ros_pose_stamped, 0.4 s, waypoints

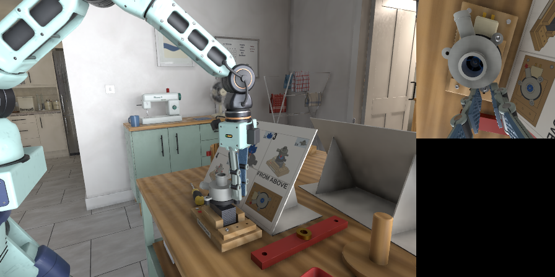R 580 -170 120, 0 0 -100, 85 53 0, 18. Base. Camera 287 -657 374, 39 90 -20, 91 -40 -4
pose: {position: {x: 0.5797, y: -0.1700, z: 0.1199}, orientation: {x: -0.486, y: -0.874, z: -0.001, w: 0.001}}
gripper: {position: 0.0178}
base: {forward: 0.0000, left: 0.0000, turn_left: 0.000}

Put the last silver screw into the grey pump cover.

pose: {position: {x: 0.5758, y: -0.1726, z: 0.1480}, orientation: {x: -0.535, y: -0.845, z: -0.001, w: 0.000}}
gripper: {position: 0.0175}
base: {forward: 0.0002, left: -0.0003, turn_left: 0.000}
